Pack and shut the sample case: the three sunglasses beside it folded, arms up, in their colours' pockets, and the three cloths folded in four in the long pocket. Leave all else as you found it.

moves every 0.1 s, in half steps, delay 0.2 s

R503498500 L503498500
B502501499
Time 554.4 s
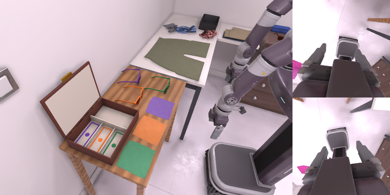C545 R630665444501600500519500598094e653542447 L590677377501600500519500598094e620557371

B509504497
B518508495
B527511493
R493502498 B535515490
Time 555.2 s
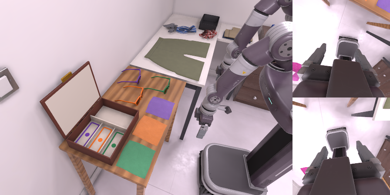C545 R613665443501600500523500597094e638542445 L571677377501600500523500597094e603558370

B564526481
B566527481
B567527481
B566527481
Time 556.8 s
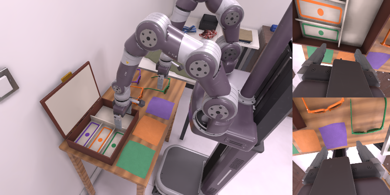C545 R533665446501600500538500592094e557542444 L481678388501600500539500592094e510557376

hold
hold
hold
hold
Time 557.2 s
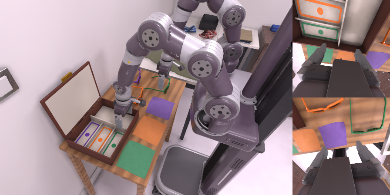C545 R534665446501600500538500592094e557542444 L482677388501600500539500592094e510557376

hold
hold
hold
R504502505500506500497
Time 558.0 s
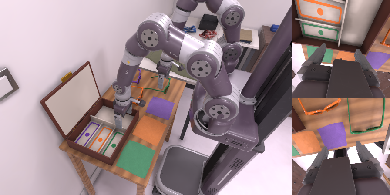C545 R535666448501600499544500590086e557543445 L482677388501600500539500592094e510557376

R514514529501532502494
R516516528501534502500
R516516528500534500495
R516514528500534500500
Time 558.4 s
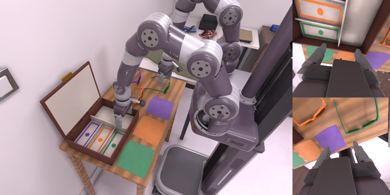C545 R537669454501600499564500577075e556545450 L482677388501600500539500592094e510557376

R514514529501532502495
R516516528501532502500
R516516528500532500494
R517514530500534500500
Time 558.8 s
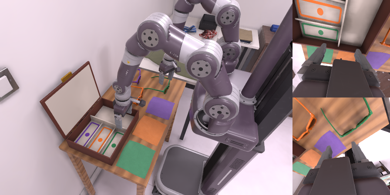C545 R540673460500600499581500559065e555547455 L482677388501600500539500592094e510557376

R517514530500534500495
R516516528502534499500
R516516528502532499495
R516516528501532502500
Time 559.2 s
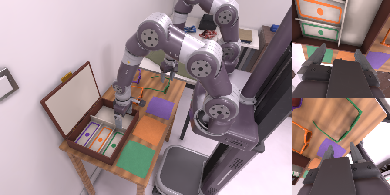C545 R543676466500600499593500538054e555550461 L482677388501600500539500592094e510557376

R516514528501532502494
R516514528501534502500
R516516528500534500495
R516516528500532500500
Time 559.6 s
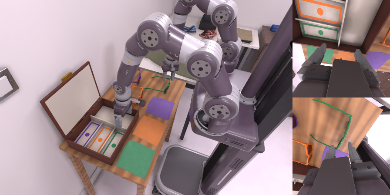C545 R546680472500600500599500515043e555553467 L482677388501600500539500592094e510557376

R516516528500532500495
R518516527501532502500
R516514525501532502497
R514512519501526502500
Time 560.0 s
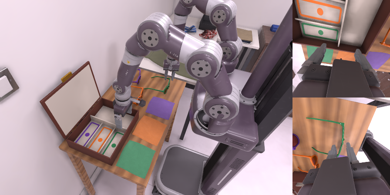C545 R548683479500600499600500491033e556556473 L482677388501600500539500592094e510557376

R511508514500520500500
R506504508
R503500500500504500500
hold
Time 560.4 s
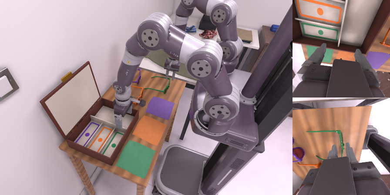C545 R550686483500600500596500473030e558559476 L482677388501600500539500592094e510557376

hold
hold
R502500499
R502504499500500500497
R502508499
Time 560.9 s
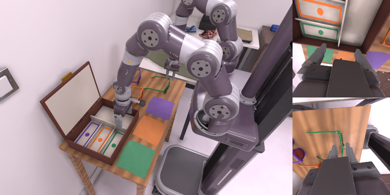C545 R550686483500600500596500473030e558559477 L482677388501600500539500592094e510557376

R503516498500500500496
R504526499
R504530499501502502496
R503530498
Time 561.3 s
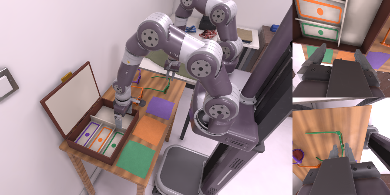C545 R551688483500600500596500473025e558561477 L482677388501600500539500592094e510557376

R503528498500502500500
R502522499
R502512499
R502504499
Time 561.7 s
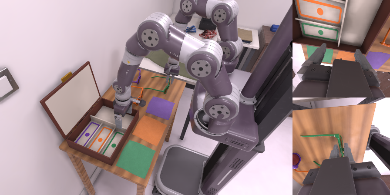C545 R551694483500600500596500472021e558568477 L482677388501600500539500592094e510557376

R502498499501500502497
R502498499
hold
hold
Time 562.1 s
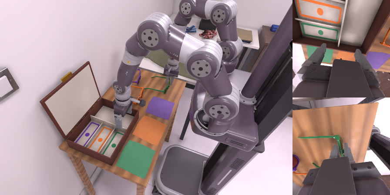C545 R551696483500600500596500471019e558570477 L482677388501600500539500592094e510557376

hold
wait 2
R503496498
hold
hold
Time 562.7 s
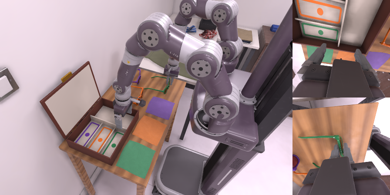C545 R551696483500600500596500471018e559570477 L482677388501600500539500592094e510557376

hold
R502500499500500500497
hold
hold
hold
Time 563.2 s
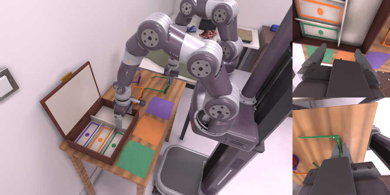C545 R551696483500600500596500471015e559570477 L482677388501600500539500592094e510557376

R502498499500500500497
hold
R502498499500500500497
hold
R502498499500500500497
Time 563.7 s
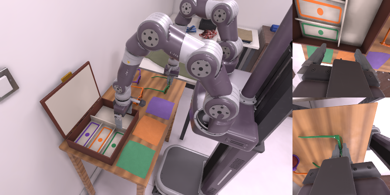C545 R551696483500600500596500471012e559570477 L482677388501600500539500592094e510557376

hold
hold
hold
R500482497 L509496498502500499497
R500462497 L518492497504500499492
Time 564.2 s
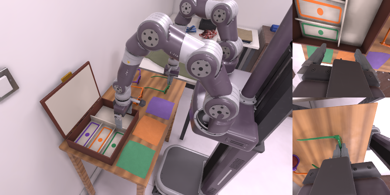C545 R551696483500600500596500471007e559570477 L482677388501600500539500592094e510557376

R502442499 L526490495506500498500
R500430497 L532488496508500497494
R494436492498492504500 L533488498508500497500
R488452484497484510500 L530488500508500497500
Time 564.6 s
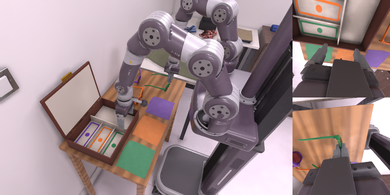C545 R551687482500600500596500472007e560559476 L486676388502600503539497592080e512555375

R482460473495478514500 L530488500508500497494
R474464462494474515500 L533486500508500497500
R466470458494472515500 L536488501508500497494
R466482461494472515500 L537488502509500496500
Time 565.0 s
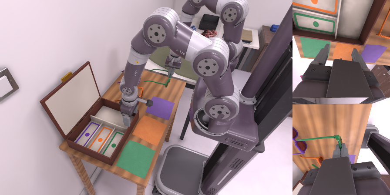C545 R549678479494600498598506481007e568554468 L491674388504600508539492592074e514553373

R469492466492472516500 L536486505511500494494
R473496468493472518500 L538486507509500496500
R474498469493472518500e515516486 L539486508509500496493e515494496
R474498472493472518500e506514495 L537486510509500496500
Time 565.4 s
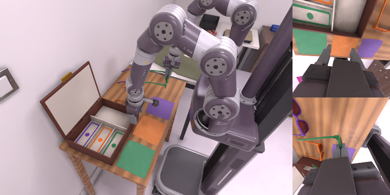C545 R542675471484598491599516500007e574555460 L498672389506599514538485591062e518550371

R472498473492472516500e502514499 L533488510512500496493e514496495
R473498470492472516500 L536488511512500496500
R472496469493472518500e496512501 L537486512511500494493
R474498469493472518500 L538488514511500494500
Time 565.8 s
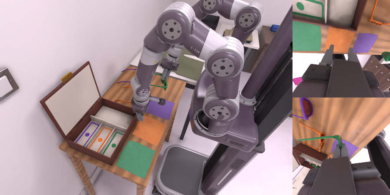C545 R536675465475595482594528519007e576558458 L506669391509597521538477590048e522548370

R473500470493472518500 L535488516511500494493
R471500472492472516500 L533488518512500496500
R470498470492472516500e477512512 L532488519512500496494
R470498470493472518500 L532488519512500493500
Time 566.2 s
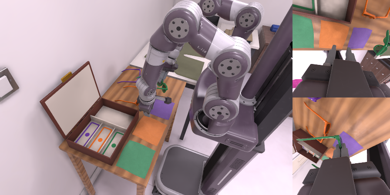C545 R530674459469591472584540535007e575561458 L513667395512595528537469588034e527546369

R470500470493472518500e476516511 L527490520512500493495
R470502470493472518500 L524492519514500495500
R470500470493474518500 L524492519515500494495
R470500470493474518500 L524490519515502494500
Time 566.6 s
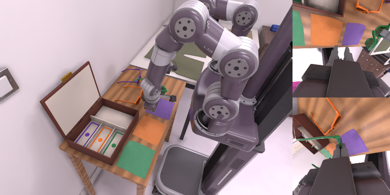C545 R524675453465585461570551549007e571564459 L519665399515592536535461585023e531546368

R468502471492472516500 L523492520515502494495
R468504471492472516500 L522492523515500494500
R468504471493472518500 L521492524514500492496
R468504471493472518500 L522492526514500495500
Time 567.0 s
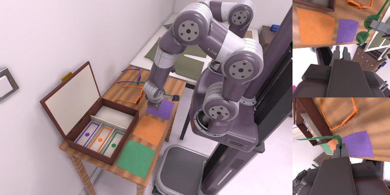C545 R517675447464579449553562558007e566569460 L524663403519587546534450580013e533548367

R467504472493472518500 L522492526514500495500
R467504472493472518500 L524492525515500494500
R470504473494474515500 L520492523515500494492
R474504479494480512500 L514494519511500494500
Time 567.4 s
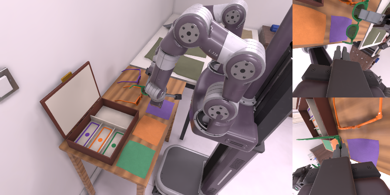C545 R510676441467571438532570564007e561576461 L528662409522581554532442575008e534549368

R485504486497488510500 L511496512508500497500
R495502494499494506500 L508498507
R500498497
hold
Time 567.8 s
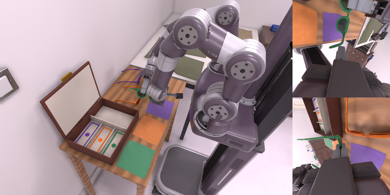C545 R504678436471566431516575565007e556582461 L531661413525576560529435570000e534551368

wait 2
L502498499
hold
L503496498
hold
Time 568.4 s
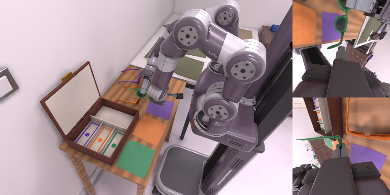C545 R504678436471566431515575565007e556582461 L531661413525575561529434569000e534551368

hold
hold
L495504504
L489510508
L480510513
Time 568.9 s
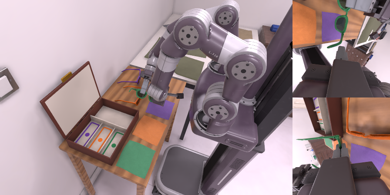C545 R504677436471566431515575565007e556582461 L531661413525575561529434569000e534551368

L470508517
L466508518
L466508521
L470510523
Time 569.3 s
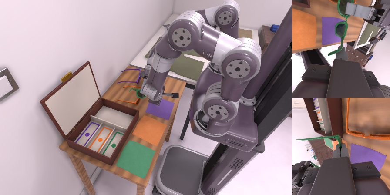C545 R504678436471566431515575565007e556582461 L526663417525575561529434569000e531554370

L473512528
L479516528
L483520528
L490518523
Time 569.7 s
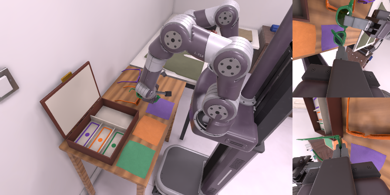C545 R504678436471566431515575565007e556582461 L519666422526575561529434569000e526557374

L495514516
L498506507
hold
L502498499
